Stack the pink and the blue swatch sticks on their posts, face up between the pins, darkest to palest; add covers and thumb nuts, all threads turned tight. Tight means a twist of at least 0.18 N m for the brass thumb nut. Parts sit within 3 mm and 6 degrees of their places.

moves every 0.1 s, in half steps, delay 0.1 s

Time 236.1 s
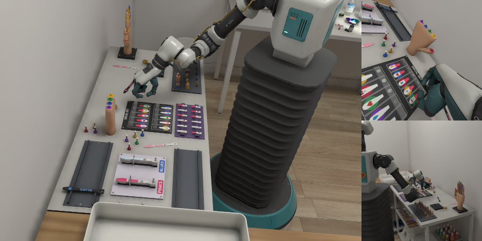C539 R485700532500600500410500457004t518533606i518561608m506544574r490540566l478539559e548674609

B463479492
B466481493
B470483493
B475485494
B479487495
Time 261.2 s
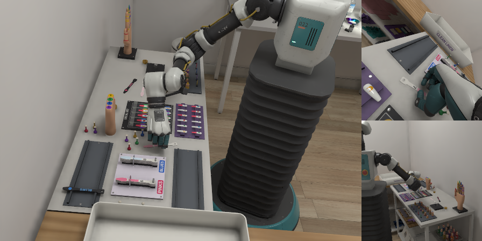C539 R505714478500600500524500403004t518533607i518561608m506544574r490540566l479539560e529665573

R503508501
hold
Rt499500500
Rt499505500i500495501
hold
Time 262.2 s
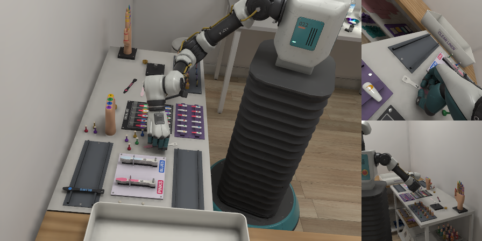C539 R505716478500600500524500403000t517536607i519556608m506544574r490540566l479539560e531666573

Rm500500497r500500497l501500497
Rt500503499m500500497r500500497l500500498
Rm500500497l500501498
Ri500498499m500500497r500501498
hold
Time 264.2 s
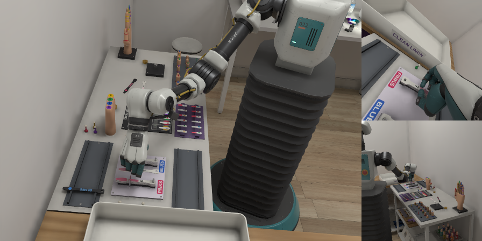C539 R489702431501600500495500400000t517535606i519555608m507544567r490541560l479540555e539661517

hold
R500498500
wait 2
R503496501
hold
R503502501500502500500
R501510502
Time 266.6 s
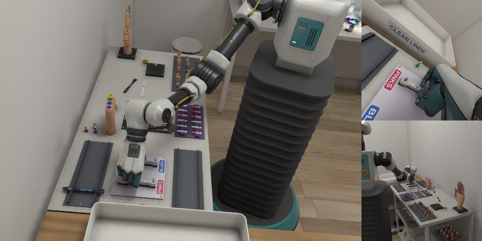C539 R488709428500600500493500400002t517534606i519557608m507544567r490541560l478540555e540659513

Rm500500505l500500502
Rt500501500m500500505
R503484503r500500502l500500502
R502466504500498500500m500500502
R503454525500490500500r500500502
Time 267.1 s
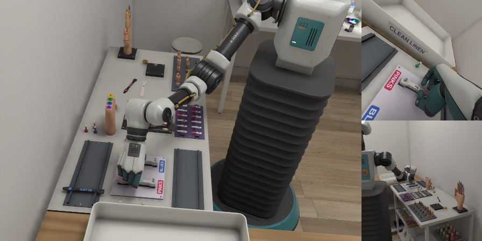C539 R488708429500600500493500400004t517533606i518561608m507544573r490541563l478540558e540660513

R506458561500478500500r500500502l501500501
R508472600500468500500
R509484617500460500500
R511492625502454499500r500499501l500499501
R511494625502450499500
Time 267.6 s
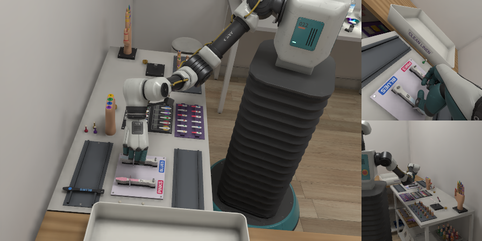C539 R489701448499600500517500401004t517533606i518561608m507543574r490541565l479540559e533664530

R511494627502448499500
R511494625501448497500
R511494627501450497500
R510494627499452498500
R509494621499460498500
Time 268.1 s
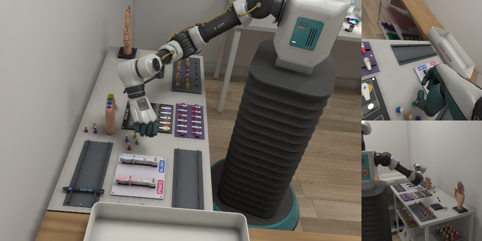C539 R491700479499600500557501418004t517533606i518561608m507543574r490540566l478539560e519656562

R508494604501470497500
R507494574502482499500
R506494537
R502496510500498500500
hold
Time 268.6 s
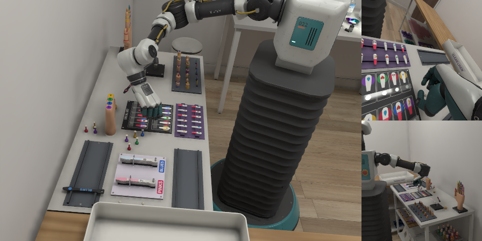C539 R493700498500600500572500430004t517533606i518561608m507543574r490540566l478539560e510632581

hold
hold
hold
B498499495
B491497481
B483495465
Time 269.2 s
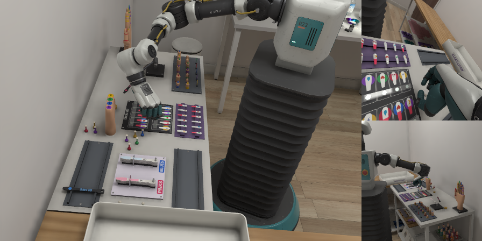C539 R492700499500600500572500430004t517533606i518561608m507543574r490540566l478539560e510633582

B478494456
B480495459
B487497475
hold
hold
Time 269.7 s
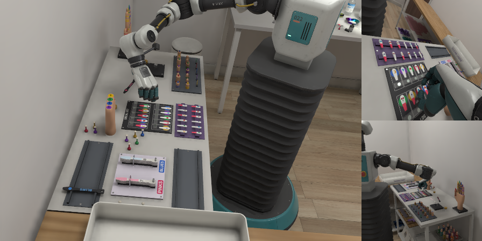C539 R489699527500600499562500422004t517533606i518561608m507543574r490540566l478539560e516632605

hold
hold
hold
hold
hold
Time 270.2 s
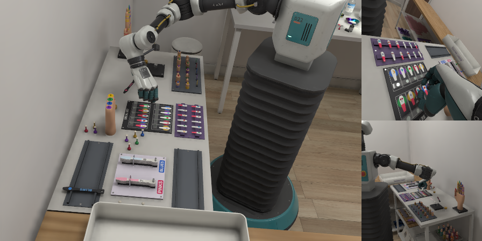C539 R489700525500600500562500422004t517533606i518561608m507543574r490540566l478539560e516633605

hold
R502498504500498500500
R496498530500486500500
R491498563500472500500
R485500593500452500500
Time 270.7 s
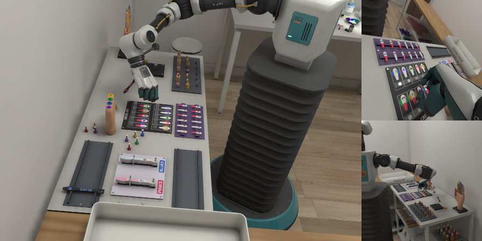C539 R488700527500600500565500424004t517533606i518561608m507543574r490540566l478539560e516631606

R483500609500438500500
R483500613500430500500
R483500613502428499500
R484508606502434499500
R487518598502440499500
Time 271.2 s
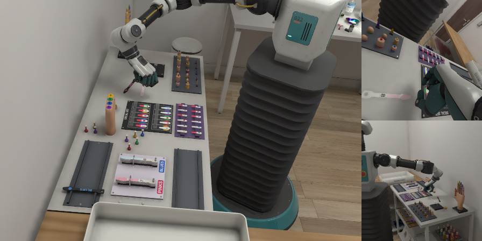C539 R483701553499600499594500466004t517533606i518561608m507543574r490540566l478539560e514622607

R495528566503458501500
R500534529503474501500
R504524505
R504510498502496499500
hold
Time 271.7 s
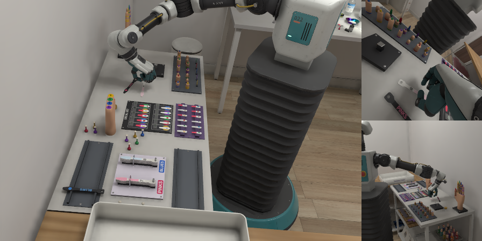C539 R481708567500600499600500498004t517533606i518561608m507543574r490540566l478539560e516631607

hold
hold
R504510500
R504526500
R504532498
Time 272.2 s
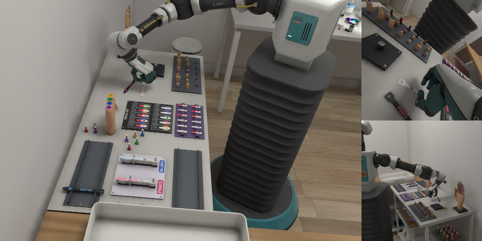C539 R481709567500600500600500499004t517533606i518561608m507543574r490540566l478539560e517633606

R502528499
R504520498
R504512500
R503504501
hold
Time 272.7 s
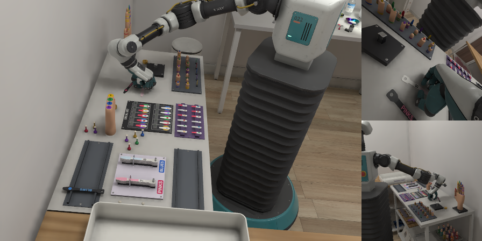C539 R482716566500600500600500499004t517533606i518561608m507543574r490540566l478539560e519642603

hold
Rt500504500i500496501
hold
Ri500496500
Rt500502500i500495500
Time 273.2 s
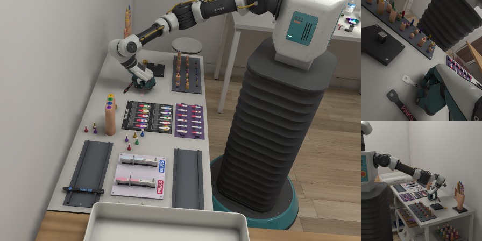C539 R482716567500600500600500499000t517536606i518558608m507543574r490540566l478539560e519642603

hold
Rt500497499i500499500
Rt500500498i500499499m500500499r500501498l501500498
Rm500500497r500500497
Rt500502499i500498499r500500497l501500497
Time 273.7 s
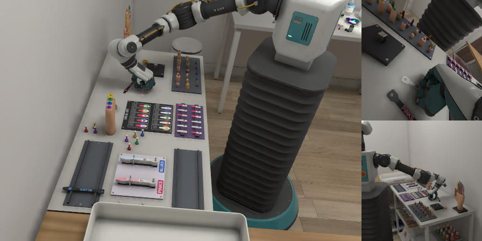C539 R481716567500600500600500499000t517536606i519556607m507543573r490540565l479539559e520642603

Ri500498500m500500497r500500497
Rm500500497l500500498
Rm500500497r500501498l500501498
hold
Rr499501498
Rt501503499i501497499m500500499l500501499
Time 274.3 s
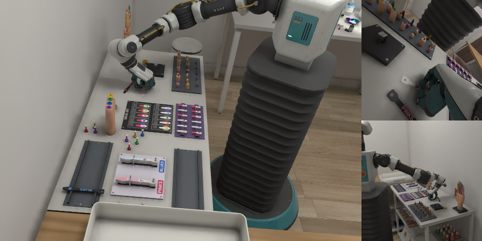C539 R481716567500600500600500499000t517536606i519556607m507544568r490541560l479540555e520642603

R502500499m500501498
Rr500501499l500500499
R503500501i500497499r500501499l500500499
hold
Rr500500499
hold
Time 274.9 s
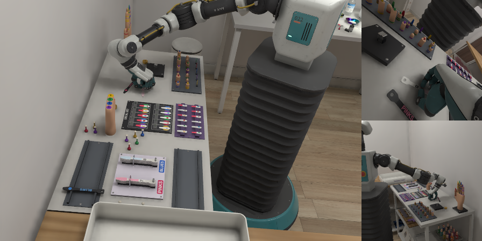C539 R481716567500600500600500499000t517535606i519556607m507545566r490542559l478541553e520642603

hold
R502480499501504502500
R502456495501510502500
R504430476498528501500
R511420451498546501500
R513436422500560500500
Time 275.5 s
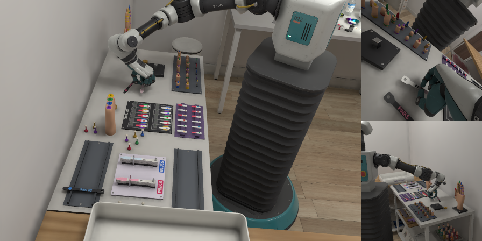C539 R481709565499600500599501490000t518535606i519555607m507545566r490542558l478541553e517632606

R516462400499568498500
R516484394497572499500
R515492397498574501500
R514494401498574501500
R514494401498572501500
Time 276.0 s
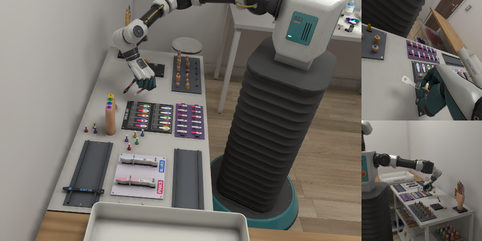C539 R484701542499600501578501437000t518535606i519555607m507545566r490542558l478541553e514621607

R513496402498572501500
R514496399498570501500
R515496397496566502500
R514494395496564502500
R513494398496556502500
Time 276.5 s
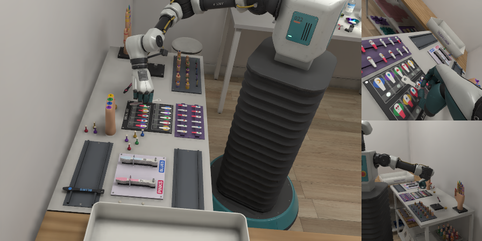C539 R487700517500600501528501404000t518535606i519555607m507545566r490542558l478541553e518635606

R512494400498548501500
R511496427499532503500
R508496464
hold
hold
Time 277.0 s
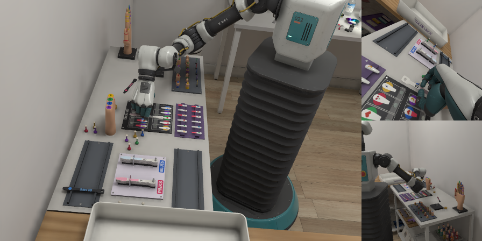C539 R490700497500600500494500400000t518535606i519555607m507545566r490542558l478541553e530662590

R502498499500500500500
R502496499
hold
B501500500
B505502500
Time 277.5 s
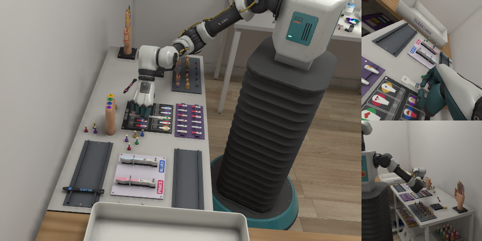C539 R490700497500600500494500400000t518535606i519555607m507545566r490542558l478541553e530663589

B512506500
B521511500
B530516500
B537519500
B542522500
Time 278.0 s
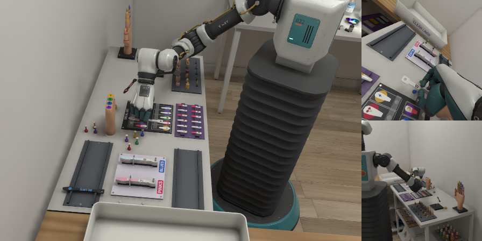C539 R490699489500600500494500400000t518535606i519555607m507545566r490542558l478541553e530663580

B547524500
B549526500
B551527500
B551527501
B550525501
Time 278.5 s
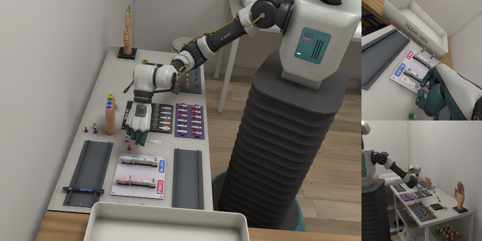C539 R489700461500600500494500400000t518535606i519555607m507545566r490542558l478541553e530663553

R502498499 B546523500
B542522500
B537519500
B529515500
B522511500
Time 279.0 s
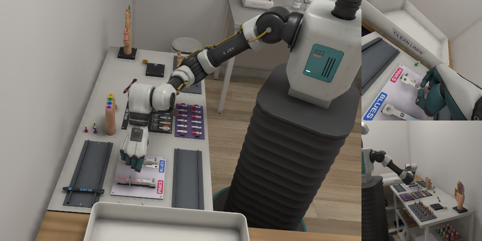C539 R489700434500600500494500400000t518535606i519555607m507545566r490542558l478541553e529662527

B513507500
B505503500
hold
hold
hold
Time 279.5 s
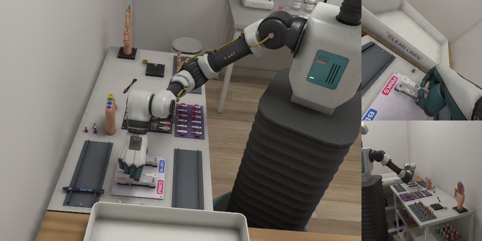C539 R489700427500600500494500400000t518535606i519555607m507545566r490542558l478541553e529662520

hold
hold
hold
hold
R503496501
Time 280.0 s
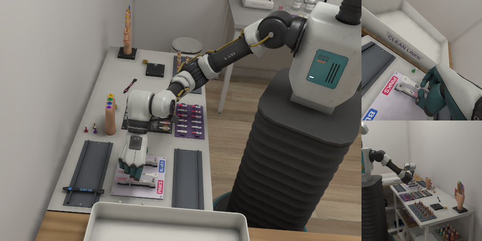C539 R489700427500600500494500400000t518535606i519555607m507545566r490542558l478541553e529663519

R503494501
Re492500506
Re484504509
R502496499e477506513
Re472504515
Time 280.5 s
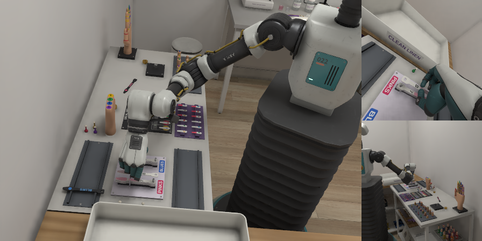C539 R489700427500600500494500400000t518535606i519555607m507545566r490542558l478541553e528663520

R502494499e470502516
Rt499504498e472500515
R502496499e475496513
Re481496511
R503498501
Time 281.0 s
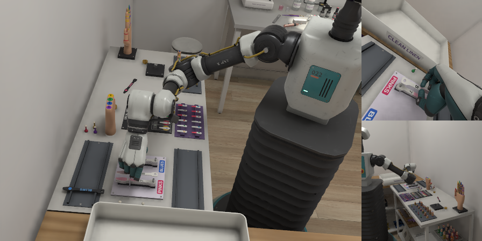C539 R489700427500600500494500400000t516536606i519556607m507545566r490542558l478541553e522665523

hold
hold
hold
hold
hold
R498510505500498500500
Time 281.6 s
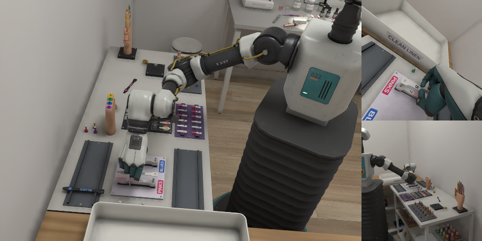C539 R489700427500600500494500400000t516536606i519556608m507545566r490542558l478541553e520664524

R495520509
R495516509500498500500
hold
hold
hold
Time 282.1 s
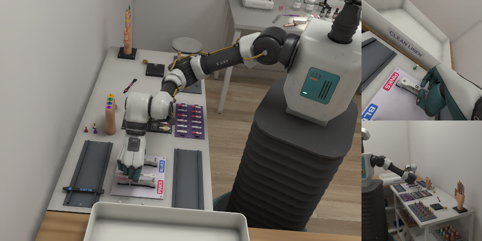C539 R487703429500600500495500400000t516536606i519556608m507545566r490542558l478541553e521664525

hold
hold
R504498498
hold
R502498499
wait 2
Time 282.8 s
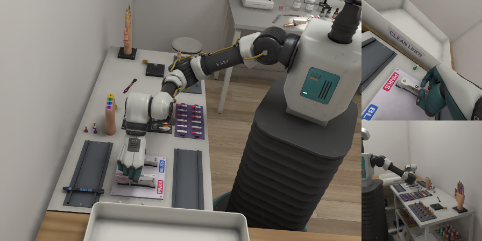C539 R488703428500600500495500400000t516536606i519556608m507545566r490542558l478541553e521665524

Rt502504499
R503498501500504500500
R504504500500510500500
R505508502500512500500
R505508502
